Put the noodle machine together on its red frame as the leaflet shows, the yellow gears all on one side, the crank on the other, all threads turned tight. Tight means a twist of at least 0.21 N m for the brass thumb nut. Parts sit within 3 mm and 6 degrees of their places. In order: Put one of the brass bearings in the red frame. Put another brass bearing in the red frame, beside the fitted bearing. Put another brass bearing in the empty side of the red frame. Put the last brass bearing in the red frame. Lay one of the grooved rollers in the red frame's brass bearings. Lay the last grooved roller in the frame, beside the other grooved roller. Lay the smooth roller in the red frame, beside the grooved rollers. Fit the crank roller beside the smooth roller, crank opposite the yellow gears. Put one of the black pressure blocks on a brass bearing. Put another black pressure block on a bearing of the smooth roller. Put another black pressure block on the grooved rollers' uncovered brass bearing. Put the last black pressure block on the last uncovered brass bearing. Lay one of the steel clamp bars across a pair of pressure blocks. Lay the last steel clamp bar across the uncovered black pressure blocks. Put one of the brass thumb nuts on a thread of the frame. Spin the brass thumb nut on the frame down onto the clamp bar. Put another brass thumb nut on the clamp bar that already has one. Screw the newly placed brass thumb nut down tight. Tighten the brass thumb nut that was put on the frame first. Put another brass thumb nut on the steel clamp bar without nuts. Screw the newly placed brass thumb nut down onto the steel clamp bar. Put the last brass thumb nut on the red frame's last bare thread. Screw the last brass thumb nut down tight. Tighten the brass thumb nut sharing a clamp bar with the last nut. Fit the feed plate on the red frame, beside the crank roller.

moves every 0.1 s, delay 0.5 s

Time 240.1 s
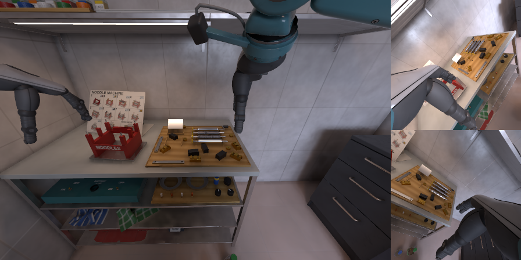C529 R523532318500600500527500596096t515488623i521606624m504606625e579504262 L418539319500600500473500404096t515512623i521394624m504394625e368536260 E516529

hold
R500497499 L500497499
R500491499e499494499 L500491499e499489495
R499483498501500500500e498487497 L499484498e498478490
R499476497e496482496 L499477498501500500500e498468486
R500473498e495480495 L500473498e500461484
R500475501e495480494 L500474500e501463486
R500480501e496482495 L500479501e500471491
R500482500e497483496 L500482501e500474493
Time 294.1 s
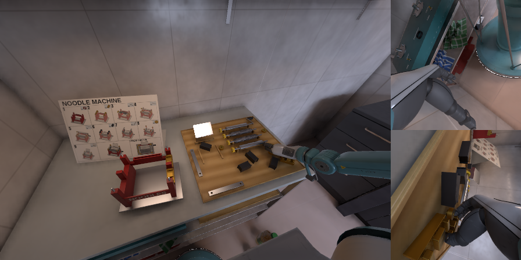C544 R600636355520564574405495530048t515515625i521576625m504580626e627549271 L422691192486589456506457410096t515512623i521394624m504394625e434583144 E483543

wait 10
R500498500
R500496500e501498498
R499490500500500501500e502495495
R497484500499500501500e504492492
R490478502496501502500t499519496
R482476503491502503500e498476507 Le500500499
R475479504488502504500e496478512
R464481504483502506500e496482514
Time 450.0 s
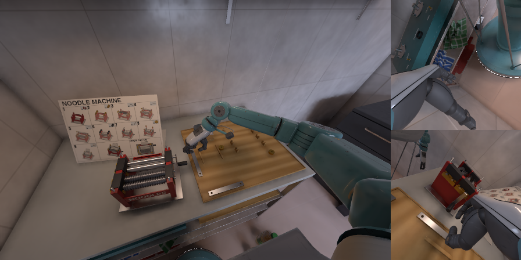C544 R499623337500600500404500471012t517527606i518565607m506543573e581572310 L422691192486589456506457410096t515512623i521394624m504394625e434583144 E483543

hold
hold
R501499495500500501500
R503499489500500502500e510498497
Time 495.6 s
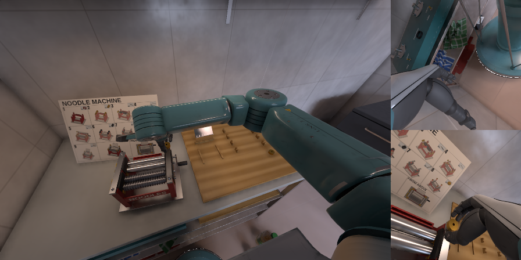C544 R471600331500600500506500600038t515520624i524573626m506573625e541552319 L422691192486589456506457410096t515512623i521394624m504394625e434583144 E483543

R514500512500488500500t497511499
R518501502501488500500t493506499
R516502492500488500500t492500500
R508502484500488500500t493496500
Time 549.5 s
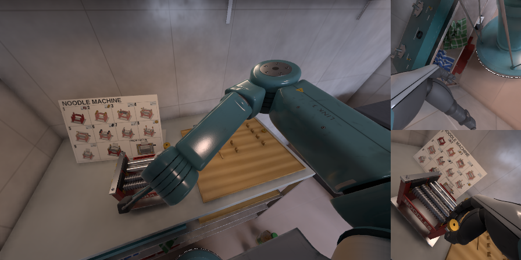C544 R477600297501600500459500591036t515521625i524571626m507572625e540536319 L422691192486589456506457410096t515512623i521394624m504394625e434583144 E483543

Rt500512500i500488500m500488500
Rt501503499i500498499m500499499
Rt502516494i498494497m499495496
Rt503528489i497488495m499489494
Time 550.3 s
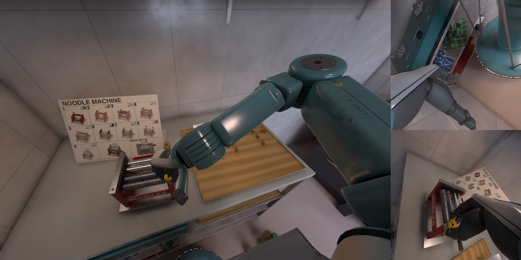C544 R477600298500600500412500548021t515528625i525563626m506565626e562534320 L422690192486589456506457410096t515512623i521394624m504394625e434583144 E483543

R497500499500541500500e456503499
R497500500500543500500
R498500501500543500500t514530488i497486495m500483493
R497499500500541500500t518530488e459503492
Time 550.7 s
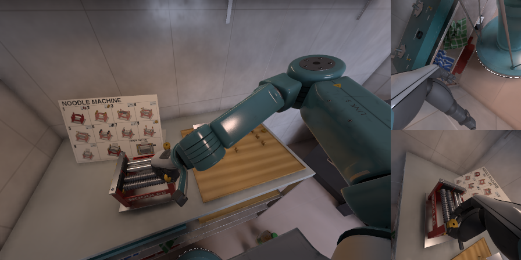C544 R477600297500600500414500552018t514531624i524563625m506564625e561534320 L422690192486589456506457410096t515512623i521394624m504394625e434583144 E483544

R498499500500527499500m499483492
R498499499500511499500t524530488i498489496m498482492
Rt526531488
R499499499500501500500t527531487
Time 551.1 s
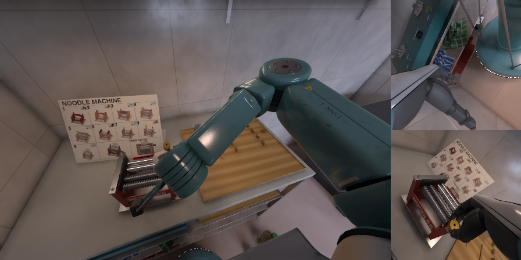C544 R476600297500600499457500590016t503532623i524560625m506565625e546536319 L422690192486589456506457410096t515512623i521394624m504394625e434583144 E483544

hold
Rt521527490i498491496m498485493
Rt510510499i499496499m499494498
Rt500499500i499500500m501500500
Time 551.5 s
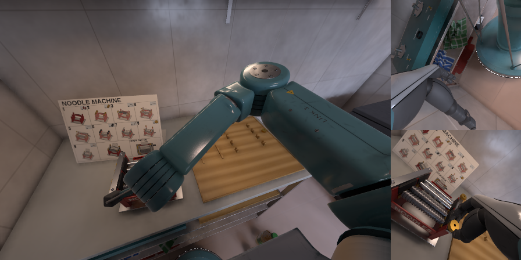C544 R476600297500600500487500599014t500532622i524558624m507565625e534537317 L422690192486589456506456410096t515512623i521394624m504394625e434583144 E483543

Rt500498500i500501500m500501500
Rt501498500i500502500m500501500
Rt502498500i500503500m500502500
Rt503495500i500506500m500504499
Rt509491501i500510500m500508499
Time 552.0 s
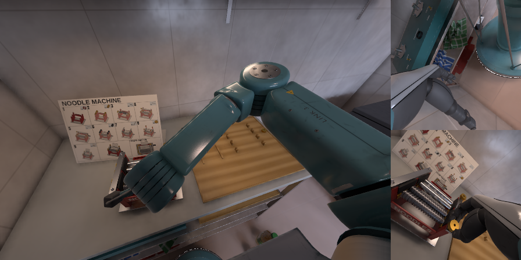C544 R476600297500600500487500599014t501533622i525558624m507565625e534537317 L422690192486589456506457410096t515512623i521394624m504394625e434583144 E483543

Rt511493502m499505500
Rt510497502i500506501m499501500
Rt506500501m499498500
R500499500i499501500m500498500
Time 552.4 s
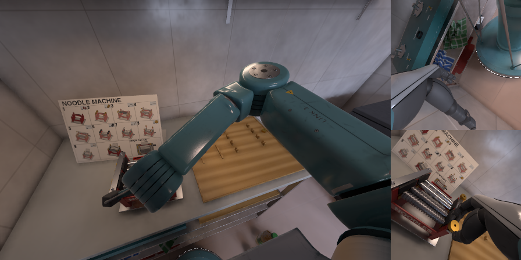C544 R476600297500600500488500599021t500529622i524561625m507568626e534537317 L422690192486589456506457410096t515512623i521394624m504394625e434583144 E483543

R500496500t502500500
R499491501500499500500e501490499
R496487502500498500500t501499500i500502500m500501500
R491484507500494500500
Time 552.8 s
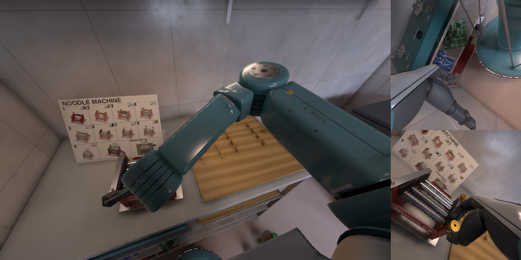C544 R476600297500600500488500599036t511521624i524570625m507574625e534537317 L422690192486589456506457410096t515512623i521394624m504394625e434583144 E483543

R486484513500489500500
R482487521500483500500
R479490526500478500500
R483493531500475500500
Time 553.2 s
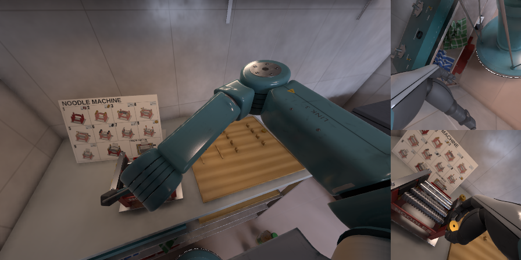C544 R476598297500600500487500599035t514522624i523571625m507572625e534535317 L422690192486589456506457410096t515512623i521394624m504394625e434583144 E483544

R490497533500474500500
R498501535500473501500
R505503536500474501500e538507504
R511505533500477501500e537506502
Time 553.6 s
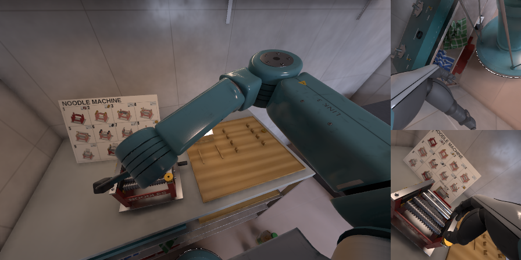C544 R470592303501600500472500596038t515521624i524573625m507573625e538531317 L422691192486589456506457410096t515512623i521394624m504394625e434583144 E483543

R513505528500481501500e530505500
R511505520500486500500
R507504512500491500500
R504502506
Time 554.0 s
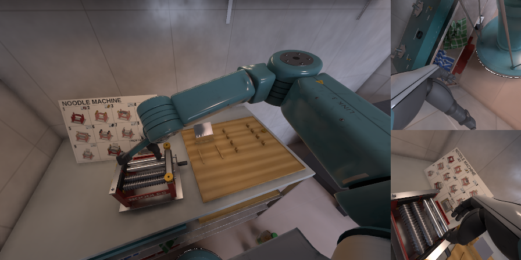C544 R465590314501600500442501582038t515521624i524573625m507573625e550532319 L422691192486589456506457410096t515512623i521394624m504394625e434583144 E483543

hold
R500500500
hold
hold
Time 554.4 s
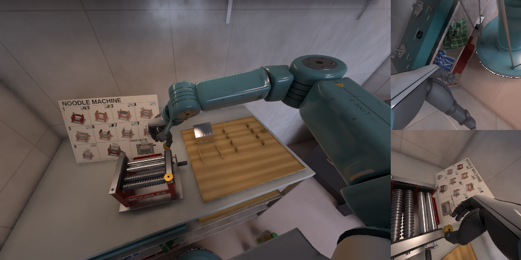C544 R469592328501600500418500558038t515521624i524573625m507573625e562534320 L422691192486589456506457410096t515512623i521394624m504394625e434583144 E483543

hold
hold
hold
R500500499
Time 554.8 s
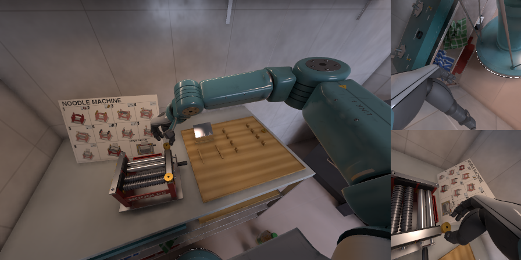C544 R471593330500600500416500555038t515521624i524573625m507573625e564535320 L422691192486589456506457410096t515512623i521394624m504394625e434583144 E483543

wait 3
R500505500
R500509500
R500514500
R500516500
R500513500
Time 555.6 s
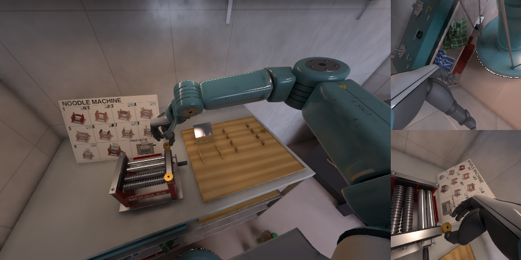C544 R470593330500600500416500555038t515521624i524573625m507573625e564535320 L422691192486589456506457410096t515512623i521394624m504394625e434583145 E483543

R500508500t500503500i500498500m500497500
R500504500t500508500i500492500m500491500
Rt500512500i500489500m500488500
Rt500511500i500489500m500488500
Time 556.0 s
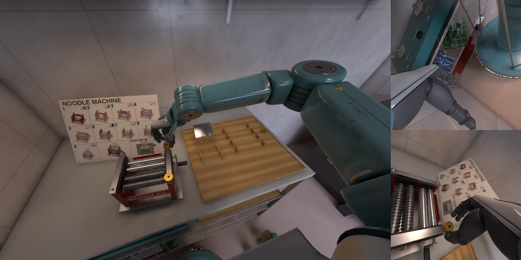C544 R470596330500600500416500555038t515521624i524573625m507573625e563537320 L422691192486589456506457410096t515512623i521394624m504394625e434583145 E483543

Rt500503500i500497500m500499499
Rt501510496i499498498m499494496
Rt503523491i498492496m499488493
hold
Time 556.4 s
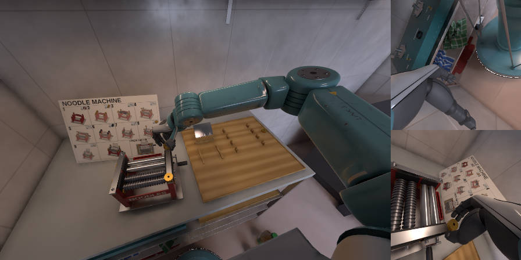C544 R470600329501600500416501555035t515522624i524572625m507571625e563540320 L422691192486589456506457410096t515512623i521394624m504394625e434583144 E483543

R500500500500503500500t502520493i499491497m500487495
R499499499500517500500m500488496
R498499499500533500500e478498501
R497500499500541500500t503521493i498490498m499486495
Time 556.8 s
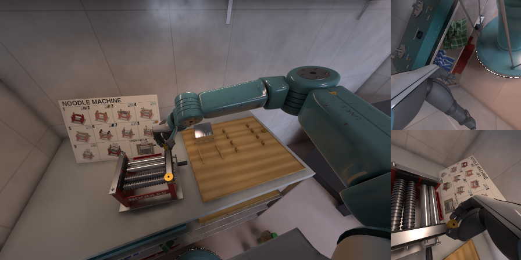C544 R470600330500600500416500555022t515528625i524564626m507566626e563540320 L422691192486589456506457410096t515512623i521394624m504394625e434583144 E483543

R497500499500542500500t504525491i498489497m499485494
R496499499500543500500t505528489i498488496m499484493e460500497
R496500499501540500500t506529488i498488496m500483493
R497499499501525500500
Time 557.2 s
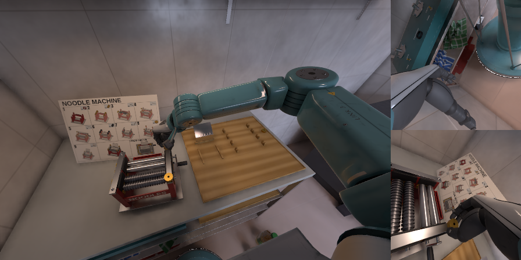C544 R470600329501600500422501563019t515531624i524563624m506565625e562540320 L422691192486589456506457410096t515512623i521394624m504394625e434583144 E483543

R497499499500509500500
hold
hold
Rt506522492i498492497m499486494
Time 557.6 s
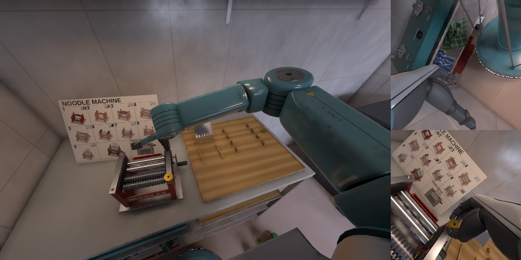C544 R470600329500600499473501596018t513531624i524562625m506565625e548540320 L421691192486589456506456410096t515512623i521394624m504394625e434583144 E483544

Rt502508498i499497499m500495498
Rt500499500i500501500m500501500
Rt500499500i500501500m500501500
Rt501499500i500502500m500501500
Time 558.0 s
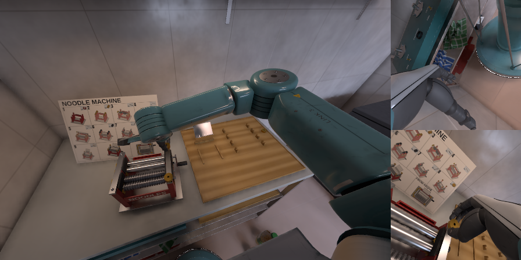C544 R469601330500600500495500600018t512531624i525561625m507566626e541541319 L421691192486589456506457410096t515512623i521394624m504394625e434583144 E483543

Rt501498500i500502500m500501500
Rt501494500i500506500m500504499
Rt502493500i500507500m500505499
Rt502495500m500503499
Rt502498501i499503501m499500500
R501500500500498500500
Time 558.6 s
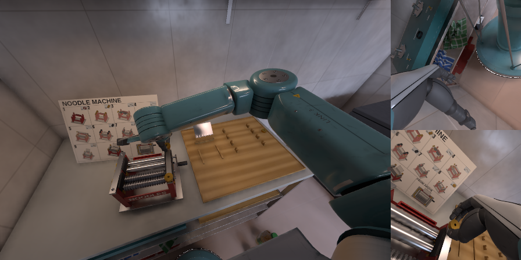C544 R469600329500600500495500600022t511529624i525563625m507569626e541541319 L422691192486589456506457410096t515512623i521394624m504394625e434583145 E483543

R503500500500485500500t501500500m500499500
R505500501500470500500
R505500501500462500500e538497504
R502500500500464500500t501503500i500496500m500497500e532497502
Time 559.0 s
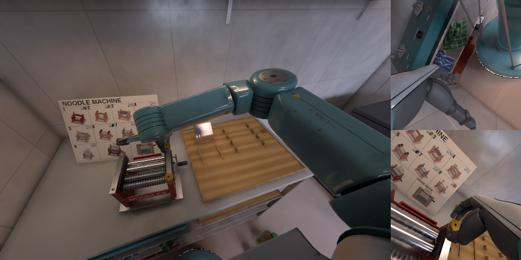C544 R469600329500600500495500600035t513522624i525570625m507574625e541541319 L422691192486589456506457410096t515512623i521394624m504394625e434583145 E483543

R500500500500477500500t500509500i500491500m500492500
Rt500511500i500487500m500488500
Rt500511500i500494500m500488500
Rt501503499i499496499m500498499
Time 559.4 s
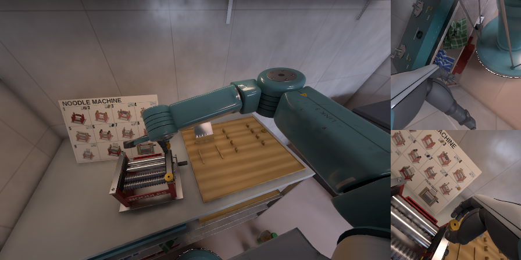C544 R470600329501600500479500598035t514522624i524571626m506573625e548541320 L422691192486589456506457410096t515512623i521394624m504394625e434583145 E483543

Rt502516494i498492496m499494495
Rt503527489i498486494m499488493
Rt503529488i498484494m499486494
R500499500500503500500t503529488i497483494m499485494
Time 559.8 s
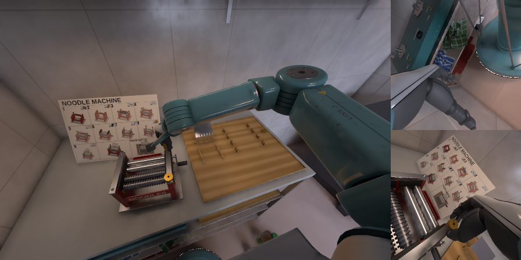C544 R471600329501600500441500581024t515527624i524566626m507567625e557539320 L422690192486589456506457410096t515512623i521394624m504394625e434582144 E483543

R499499500500517500500i497483494
R498500500500533500500e472500499
R498500500500541500500t503528488
R498499500500542500500
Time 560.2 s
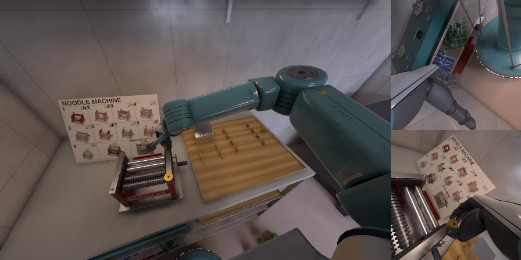C544 R471600329501600500441500581019t516530624i524563625m506565625e557540320 L422690192486589456506457410096t515512623i521394624m504394625e434582144 E483543

R497499500500542500500e460505492
R497499500500540500500
R498499500501525500500
R498500499500509500500i497486495m500483493
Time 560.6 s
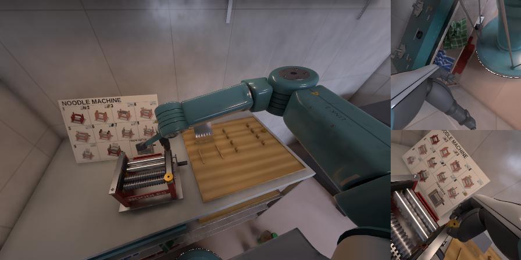C544 R470600329501600500456501590018t515531624i524562625m506565625e551540320 L422690192486589456506457410096t515512623i521394624m504394625e434582144 E483543

hold
hold
Rt505522492i498489496m499487494
Rt502508498i499496499m500495498
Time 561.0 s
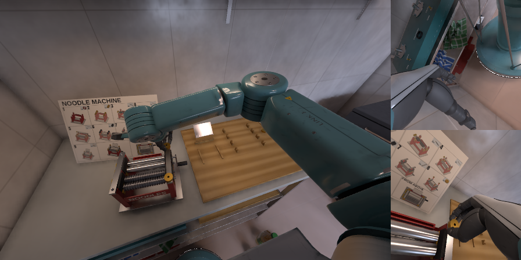C544 R469600330500600499517501599017t513531623i524561625m506565625e535542317 L422690192486589456506456410096t515512623i521394624m504394625e434583144 E483543

Rt500499500i500501500m500501500
Rt500499500i500501500
Rt500498500i500501500m500501500
R499500500t500498500i500502500m500501500
Rt501494500i500507500m500504500
Rt502493500i499508499m500506499
